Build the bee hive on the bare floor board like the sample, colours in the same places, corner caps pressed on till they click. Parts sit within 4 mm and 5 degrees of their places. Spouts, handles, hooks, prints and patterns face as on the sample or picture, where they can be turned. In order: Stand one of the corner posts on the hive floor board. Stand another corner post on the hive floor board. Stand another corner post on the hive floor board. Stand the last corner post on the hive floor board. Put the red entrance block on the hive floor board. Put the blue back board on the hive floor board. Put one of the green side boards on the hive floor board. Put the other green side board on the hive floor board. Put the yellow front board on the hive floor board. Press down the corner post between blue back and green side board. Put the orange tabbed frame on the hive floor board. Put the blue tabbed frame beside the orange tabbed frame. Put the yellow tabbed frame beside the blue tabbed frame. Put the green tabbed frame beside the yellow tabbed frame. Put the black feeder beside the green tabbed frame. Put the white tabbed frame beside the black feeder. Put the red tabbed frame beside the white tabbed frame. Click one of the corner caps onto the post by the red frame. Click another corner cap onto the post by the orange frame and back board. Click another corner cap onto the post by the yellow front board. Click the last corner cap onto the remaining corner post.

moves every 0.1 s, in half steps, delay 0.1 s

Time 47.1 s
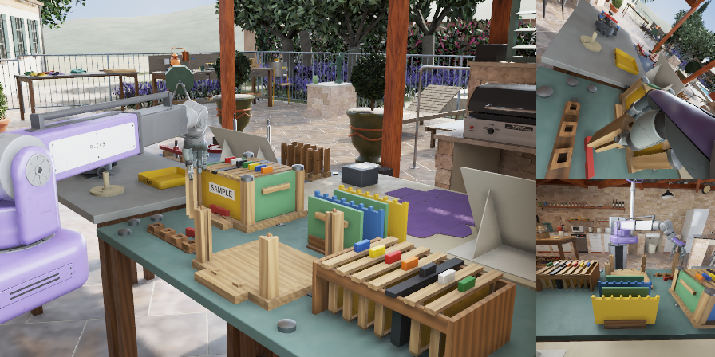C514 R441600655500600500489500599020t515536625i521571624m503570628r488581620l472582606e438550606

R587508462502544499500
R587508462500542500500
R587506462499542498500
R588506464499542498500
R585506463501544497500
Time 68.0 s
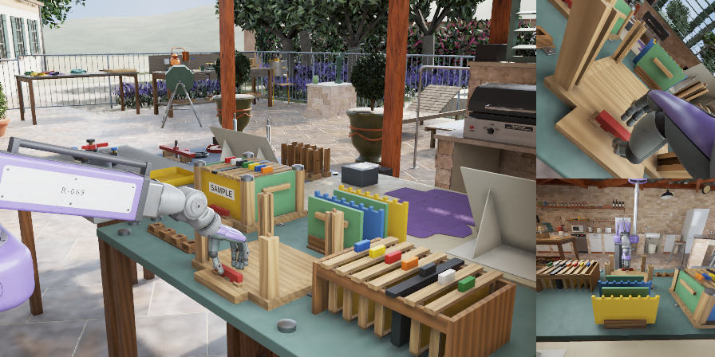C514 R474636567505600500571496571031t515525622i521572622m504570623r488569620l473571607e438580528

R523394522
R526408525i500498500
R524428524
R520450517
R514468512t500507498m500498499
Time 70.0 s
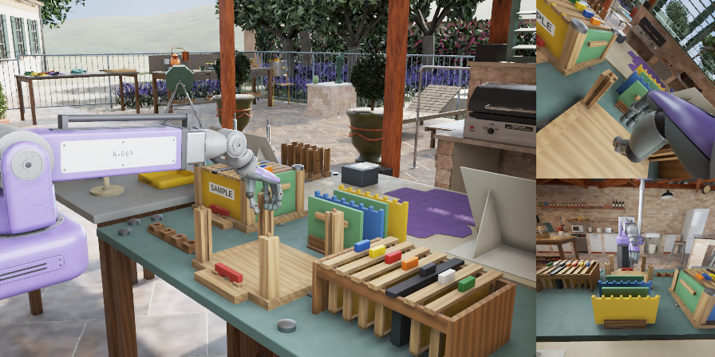C514 R497610604505600500571496570026t515527622i521568623m504568623r488569620l473571608e460559565

B549519500
B539516500
B528512500
B516506500
hold
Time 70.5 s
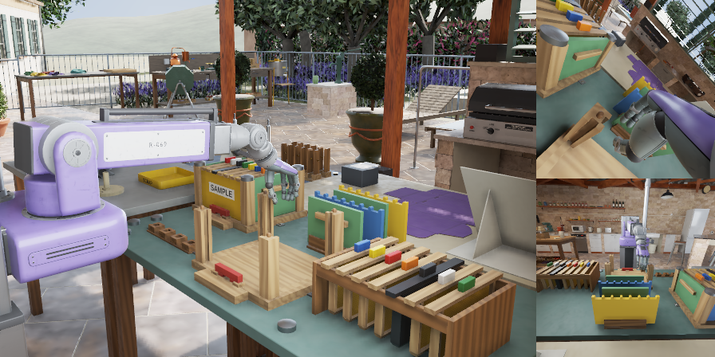C514 R509610627505600500571497570026t515527622i521568623m504568623r488569620l473571608e471559586

hold
hold
hold
hold
hold
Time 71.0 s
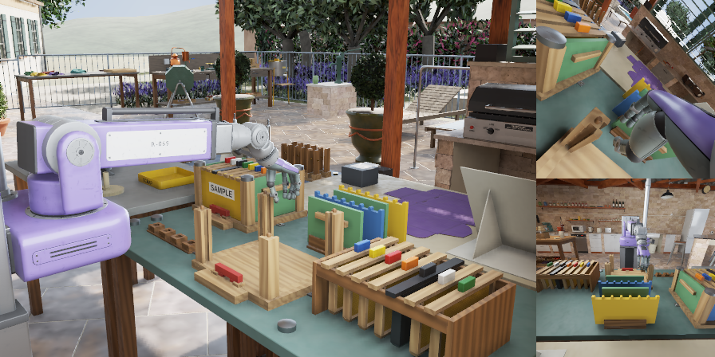C514 R509610627505600500571496570026t515527622i521568623m504568623r488569620l473571608e472559588

hold
R507490498
R517480499
R541476498500502500500
R567476499500504503500
R592482500500504503500
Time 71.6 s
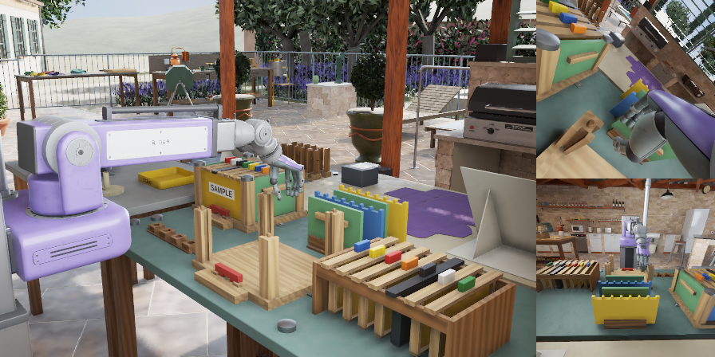C514 R513607628505600500571496570026t515527622i521568623m504568623r488569620l473571608e475556588

R608486500500504503500
R618490501500504503500
R615492501500506503500
R608494500
R595498500500504500500
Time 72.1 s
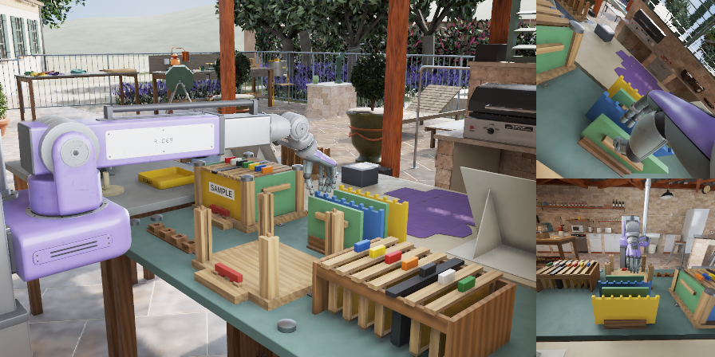C514 R538604628501600500574499568026t515527622i521568623m504568623r488569620l473571608e499554592

R578504498500504500500
R561510499502504501500
R538514498
R520514498500502500500
hold
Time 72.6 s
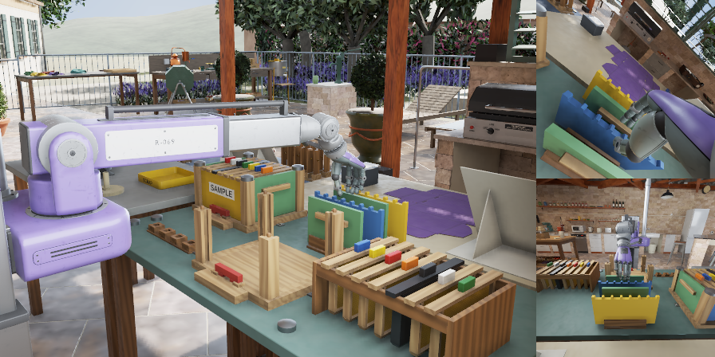C514 R556606628500600500576500565026t515527622i521568623m504568623r488569620l473571608e517555594

R501502498
hold
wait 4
R497496497
hold
R498496499
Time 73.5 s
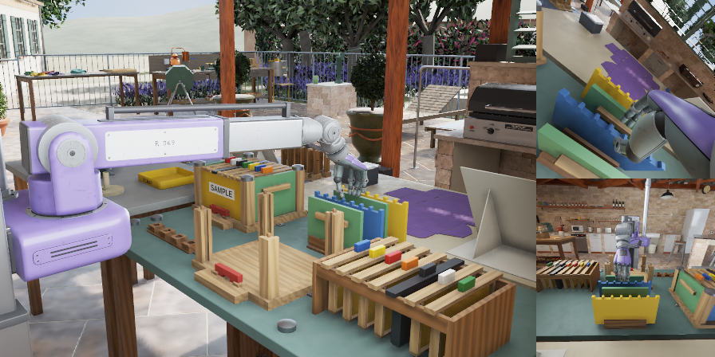C514 R557608628500600500576500565026t515527622i521568623m504568623r488569620l473571608e517556594

hold
hold
hold
R500506497
R500518497
R500534497
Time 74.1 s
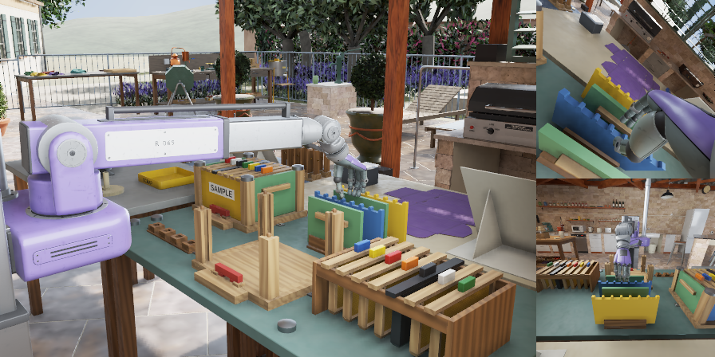C514 R557608629500600500576500565026t515527622i521568623m504568623r488569620l473571608e517556594

R501542498
R500542497
R500534497
R500524497
R498518499
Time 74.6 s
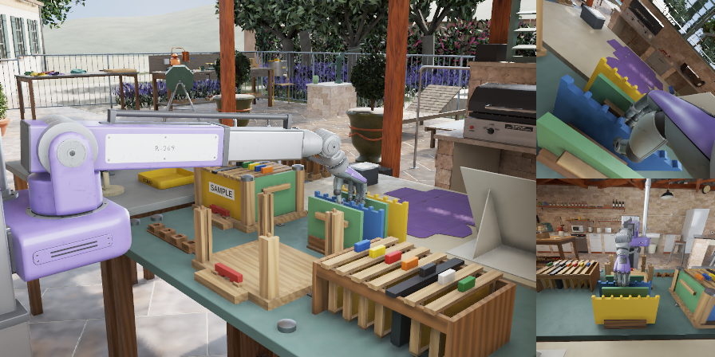C514 R557618628500600500576500565026t515527622i521568623m504568623r488569620l473571608e517564594

R498508499
R498502499
hold
hold
Rt501516499i501495500m499494501
hold
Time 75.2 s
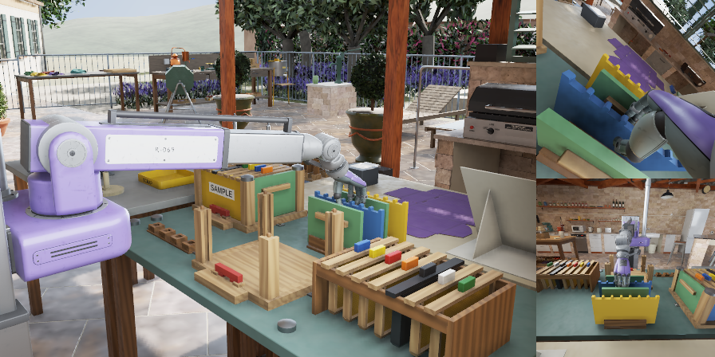C514 R557620629500600500576500565026t515527622i521568623m504568623r488569620l473571608e517566594

Rt501514498i501493499m500494500
Rt501508498i499489497m500492498
Rt501509497i499488497m501492498
Rt501514495i499489497m500492498
Rt502517494m501492498
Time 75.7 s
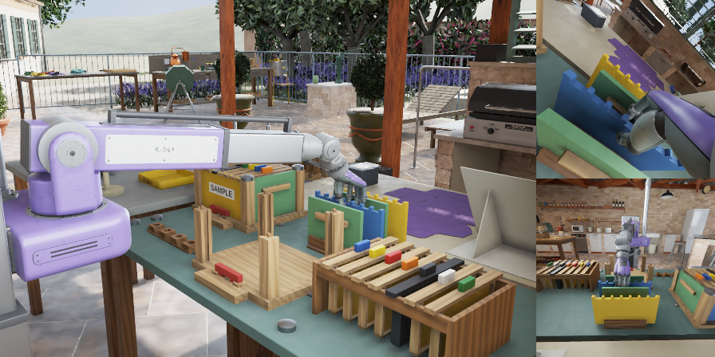C514 R557620629500600500576500565008t515538622i521561622m504561624r488569620l473571608e517566594

Rt502519493m500491497
Rt501521492
hold
hold
hold
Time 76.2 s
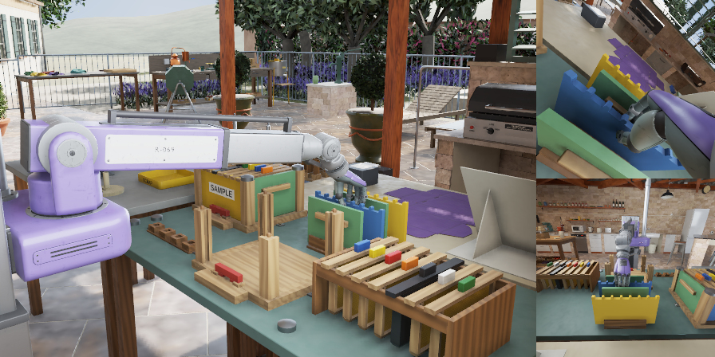C514 R557619628500600500576500565007t515540623i521561622m503561624r488569620l473571608e517566594

hold
hold
hold
R500486497
R500472497
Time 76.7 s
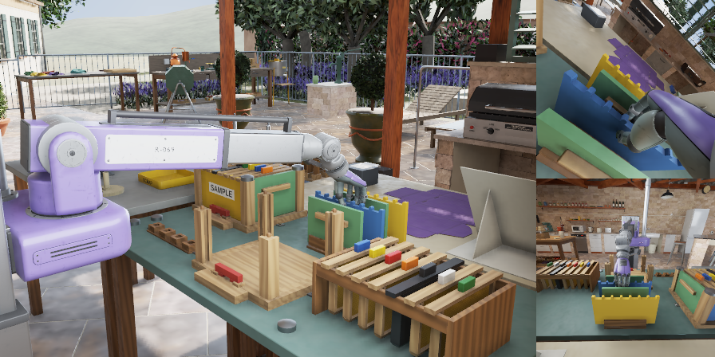C514 R557619628500600500576500565007t515540623i521562622m503561624r488569620l473571608e517566594

R500446497
R498426499
R498400499
R498386499
R498380499
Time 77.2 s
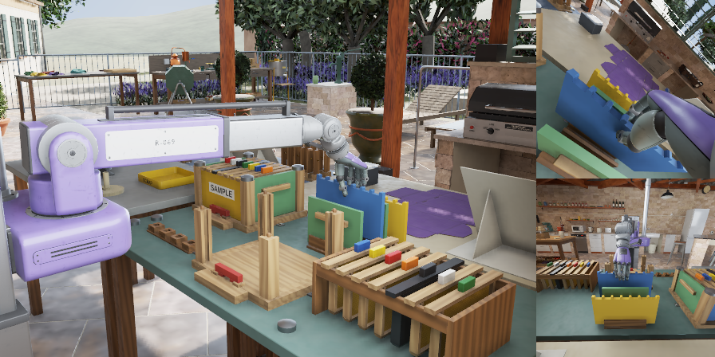C514 R557603628500600500576500565007t515540623i521562622m503562624r488569620l473571608e517555594

R497384497
R482388487
R461402475
R434426460
R415450449
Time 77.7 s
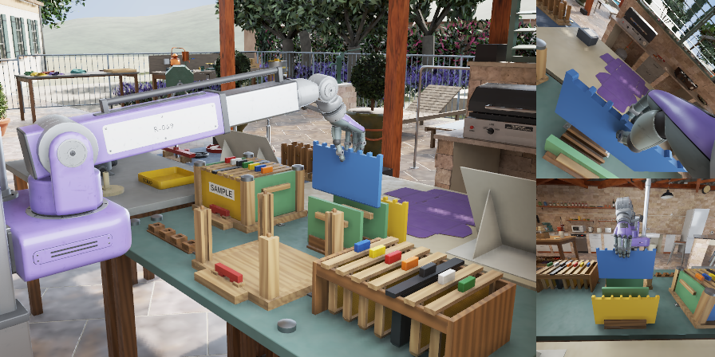C514 R553578626501600500576500565007t515540623i521562622m503562624r488569620l473571608e514532592

R402470442
R402480442
R406484444
R417488450
R431494457
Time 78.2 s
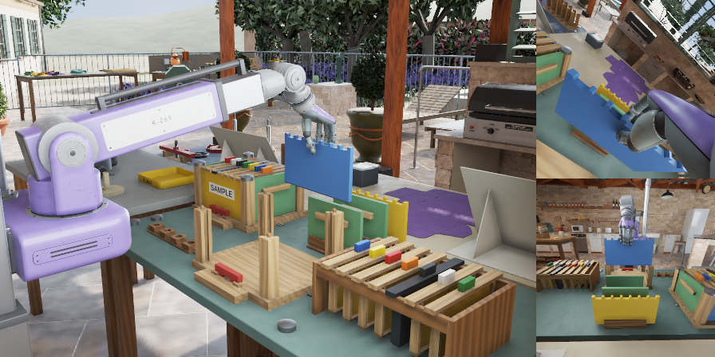C514 R530571613501600500576499565007t515540623i521562622m503562624r488569620l473571608e493527579

R445498466
R463502476
R476504485
hold
hold
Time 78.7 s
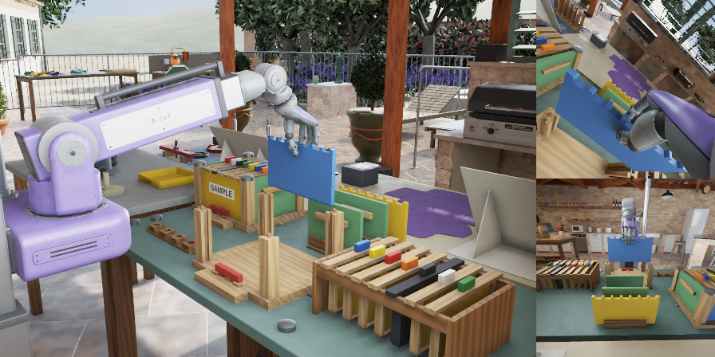C514 R520572606501600500576500565007t515540623i521562622m503562624r488569620l473571608e481527572

R500498497
hold
hold
hold
R497506497502498501500
